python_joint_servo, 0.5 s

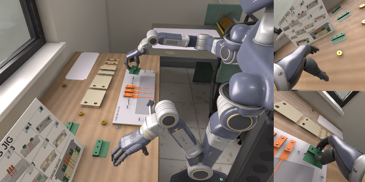R joints 55 75 -80 79 63 -60 17, 614 -302 912, 0 0 -100, 99 12 0, 21, tips 15 28 125, 24 63 126, 6 64 125, -10 43 56, -22 42 51. L joints 8 15 7 132 -11 -110 7, 386 304 921, 0 0 -100, -87 -50 0, 96, tips 15 12 123, 21 -106 124, 4 -106 125, -13 -107 122, -28 -104 102. Torso joints 542. Base. Camera 204 750 1578, 27 -75 -60, -94 -34 1
right.servo_j([0.957, 1.310, -1.403, 1.376, 1.095, -1.053, 0.303])
right.gripper.move(0.021)
right.move_thumb(0.015, 0.028, 0.125)
right.move_index(0.024, 0.063, 0.126)
right.move_middle(0.006, 0.064, 0.125)
right.move_ring(-0.010, 0.043, 0.056)
right.move_little(-0.022, 0.042, 0.051)
left.servo_j([0.139, 0.256, 0.127, 2.306, -0.189, -1.920, 0.125])
left.gripper.move(0.096)
left.move_thumb(0.015, 0.012, 0.123)
left.move_index(0.021, -0.106, 0.124)
left.move_middle(0.004, -0.106, 0.125)
left.move_ring(-0.013, -0.107, 0.122)
left.move_little(-0.028, -0.104, 0.102)
torso.move(0.542)
base.move(0.000, 0.000, 0.000)

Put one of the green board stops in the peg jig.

right.servo_j([0.955, 1.255, -1.419, 1.416, 1.120, -1.025, 0.190])
right.gripper.move(0.006)
right.move_thumb(0.017, 0.050, 0.118)
right.move_index(0.022, 0.051, 0.122)
right.move_middle(0.005, 0.053, 0.121)
right.move_ring(-0.010, 0.042, 0.056)
right.move_little(-0.021, 0.041, 0.051)
